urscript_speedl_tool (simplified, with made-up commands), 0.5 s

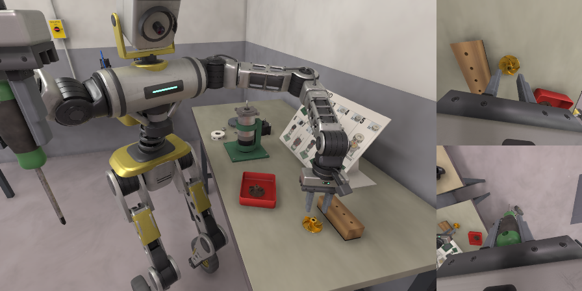R -225 115 238, -1 100 0, -99 -1 -17, 32. L 271 493 502, 0 100 -1, -99 0 12, 34. Base. Camera 565, -1 49 87, 100 2 0

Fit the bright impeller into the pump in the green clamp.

right: speedl(in_tool([0.000, 0.000, 0.000, 0.00, 0.00, 0.00]), a=5)
right: rq_move(202)
left: speedl(in_tool([-0.002, 0.001, 0.046, 0.00, 0.00, 0.00]), a=5)
left: rq_move(176)
set_base([0.000, 0.000, 0.000])
